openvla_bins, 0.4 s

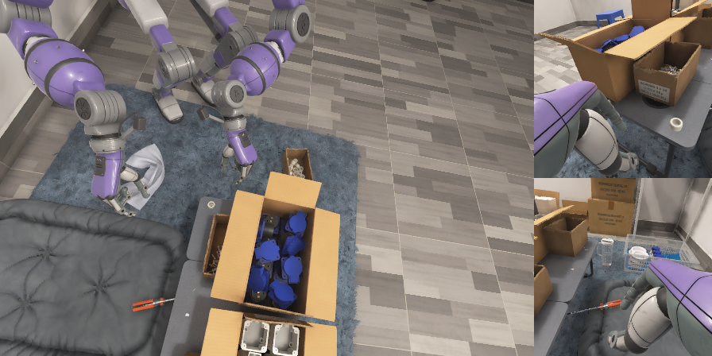R -301 58 626, 28 59 76, -34 80 -49, 20, tips 15 22 124, 15 71 126, 7 43 74, -10 41 66. L -102 -8 762, -39 67 64, -74 -64 22, 20, tips 15 -22 124, 15 -71 125, 7 -44 74, -10 -40 66. Camera 970, 15 -44 -89

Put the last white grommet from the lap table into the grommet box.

127 128 128 128 128 128 52 128 128 128 128 128 128 128 128 128 128 128 128 102 146 107 121 119 122 54 128 128 128 128 128 128 128 128 128 128 128 128
